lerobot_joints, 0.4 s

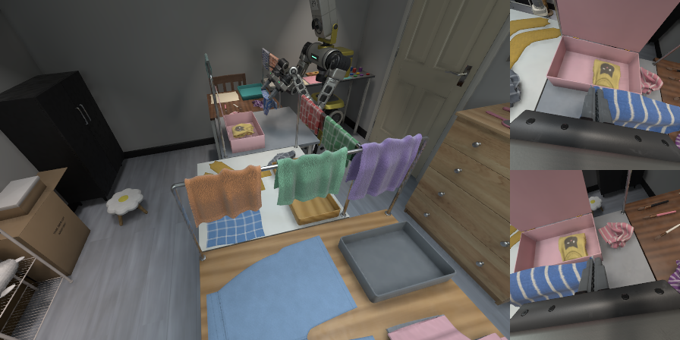R joints 22 4 -33 131 -11 -109 29, 445 -97 1052, 72 -1 -69, -1 -100 0, 2. L joints 20 1 -29 132 -12 -107 22, 446 105 1052, 72 0 -69, -1 -100 0, 2. Torso joints 485. Base. Camera 802 1453 1583, -12 -76 -64, -98 21 -6
{"right_j1.pos": 22.2, "right_j2.pos": 3.9, "right_j3.pos": -32.7, "right_j4.pos": 131.1, "right_j5.pos": -10.6, "right_j6.pos": -108.6, "right_j7.pos": 28.6, "right_grip.pos": 2, "left_j1.pos": 19.6, "left_j2.pos": 1.1, "left_j3.pos": -28.6, "left_j4.pos": 131.8, "left_j5.pos": -11.8, "left_j6.pos": -107.2, "left_j7.pos": 22.4, "left_grip.pos": 2, "t1.pos": 485.4, "forward.pos": 0.0, "left.pos": 0.0, "turn_left.pos": 0.0}

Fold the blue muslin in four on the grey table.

{"right_j1.pos": 29.3, "right_j2.pos": 2.3, "right_j3.pos": -28.9, "right_j4.pos": 124.7, "right_j5.pos": -8.1, "right_j6.pos": -107.4, "right_j7.pos": 26.2, "right_grip.pos": 3, "left_j1.pos": 27.5, "left_j2.pos": -1.3, "left_j3.pos": -25.7, "left_j4.pos": 124.6, "left_j5.pos": -9.8, "left_j6.pos": -106.3, "left_j7.pos": 20.7, "left_grip.pos": 3, "t1.pos": 485.3, "forward.pos": 0.1, "left.pos": 0.0, "turn_left.pos": 0.0}
